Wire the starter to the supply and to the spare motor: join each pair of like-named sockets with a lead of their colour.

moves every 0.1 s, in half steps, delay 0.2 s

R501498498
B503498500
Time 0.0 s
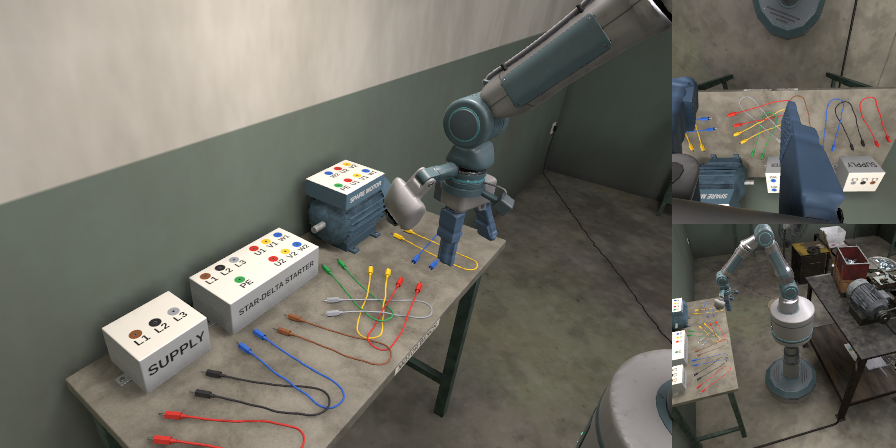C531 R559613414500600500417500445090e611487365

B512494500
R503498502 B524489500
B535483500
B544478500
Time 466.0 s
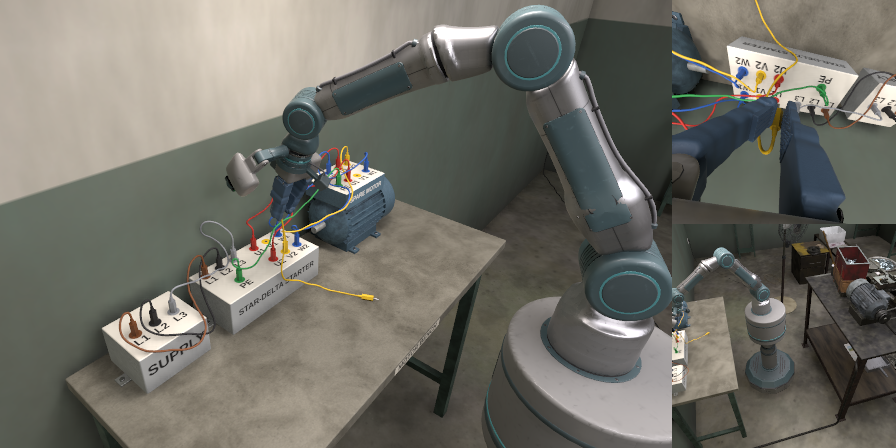C531 R476622467474594521431497428011e577523421

R456558588504510508500
R472572575502510504500
R496574544
R517562514
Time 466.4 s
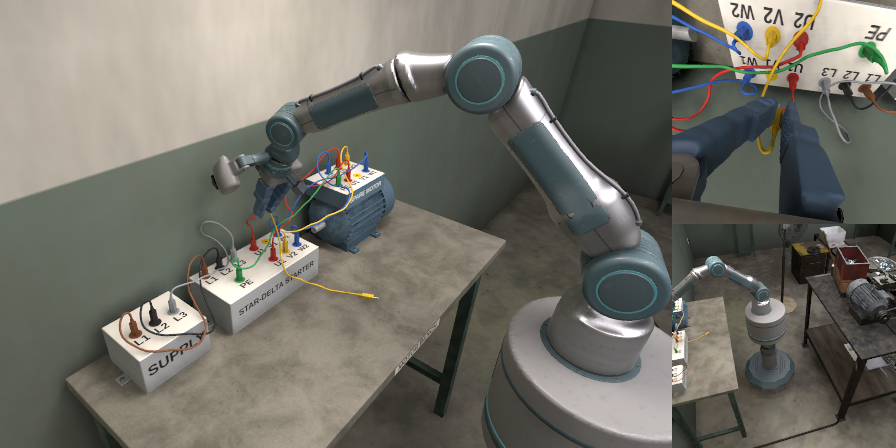C531 R465634486470592525426495433011e565535431

R523540499
R517522497
R508510499
hold
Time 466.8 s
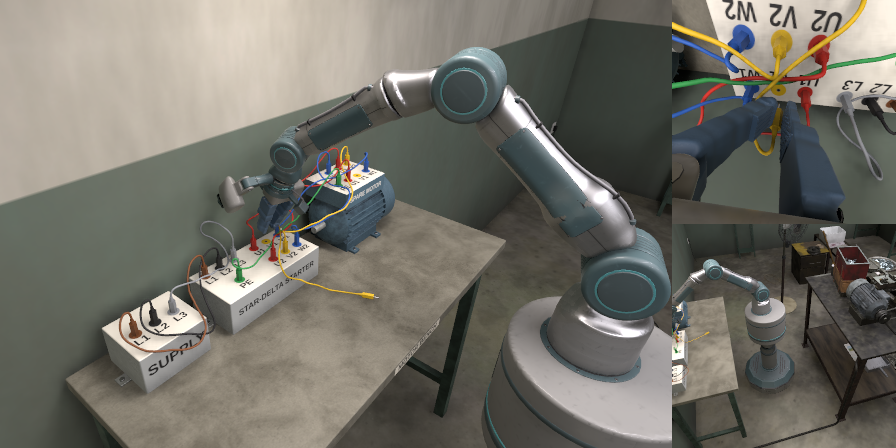C531 R466645489470592527425494434011e561541435

hold
hold
hold
hold
hold
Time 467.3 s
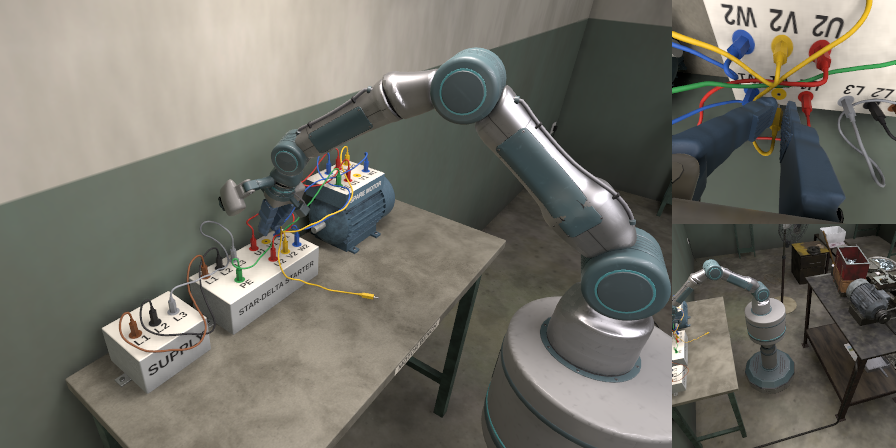C531 R467647489470592526425495434011e561541435

R506496502
hold
hold
hold
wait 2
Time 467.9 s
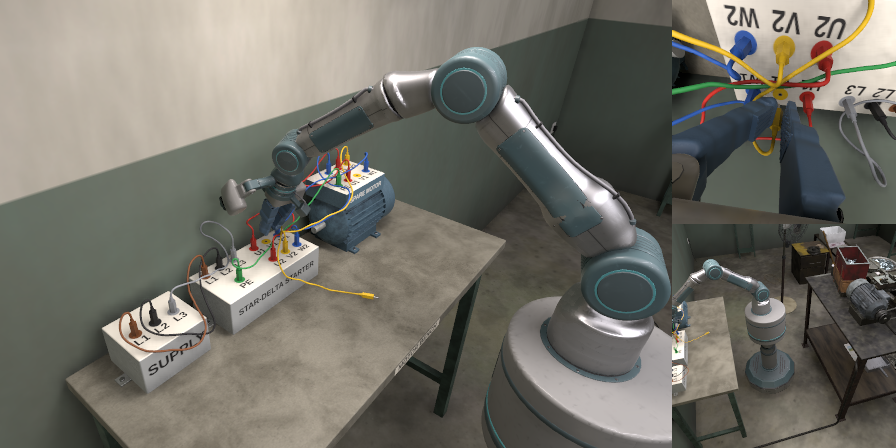C531 R467647489470592526425495434011e561541436

R503506500
R504516498501500498500
R504518498
R504512498
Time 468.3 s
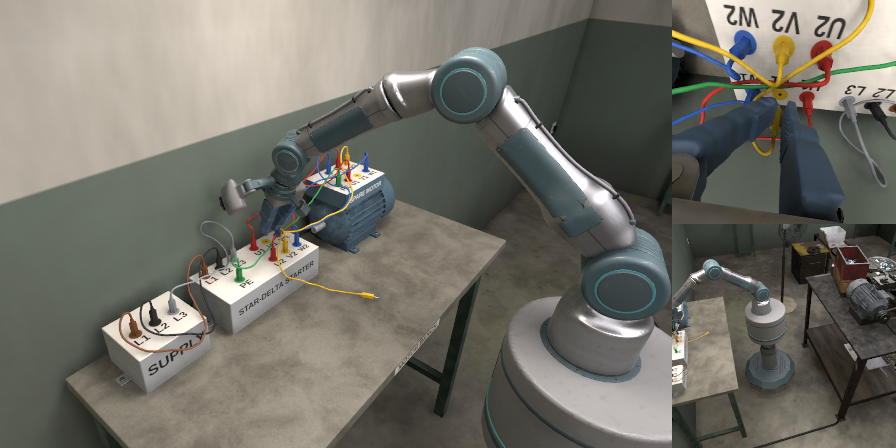C531 R467647489470592526425495434011e561541436

R503508500
R503506500
R503508500
R503510500
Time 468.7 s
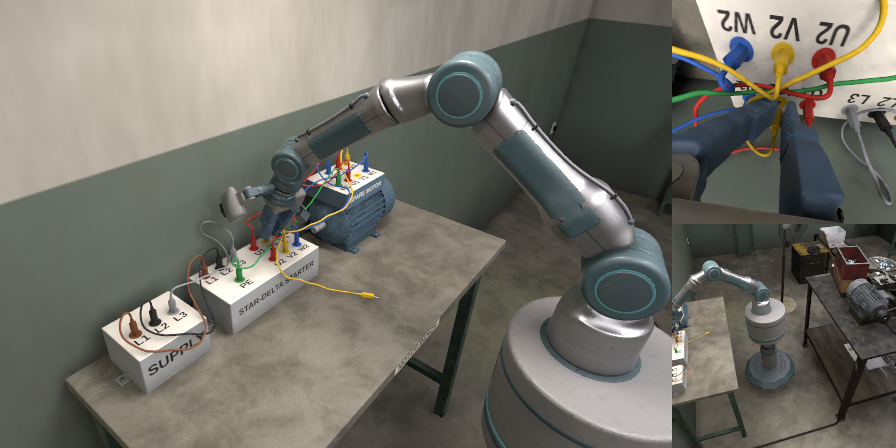C531 R467651489471592527425496434011e560542436

R503510500
R503512500
R503514500
R503512500
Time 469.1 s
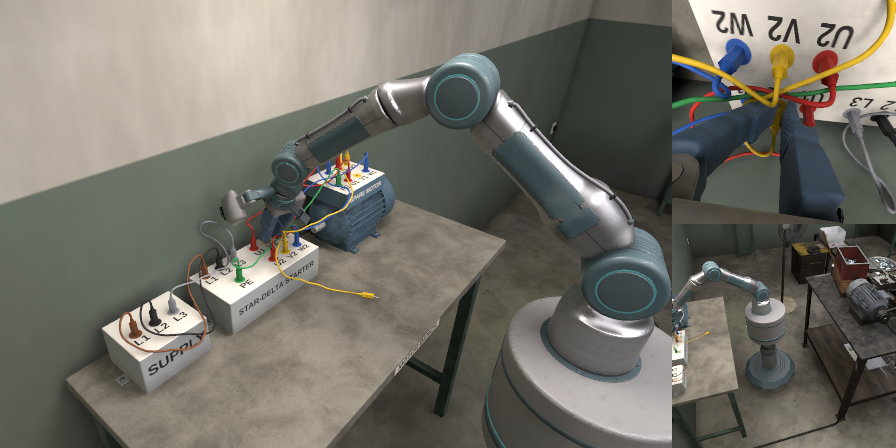C531 R467653489471592527425495434011e559543436

hold
hold
hold
hold
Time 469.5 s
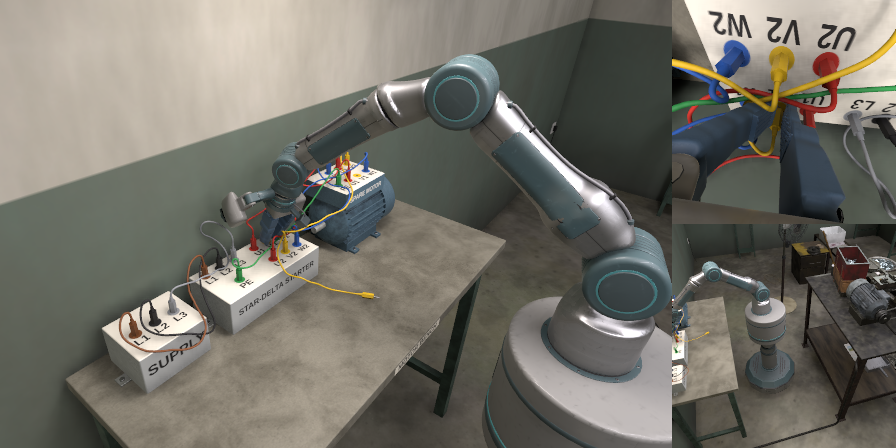C531 R467653489471592528425496434011e559544436

hold
R503504500
R503498500498500499510
R503498500500500500508
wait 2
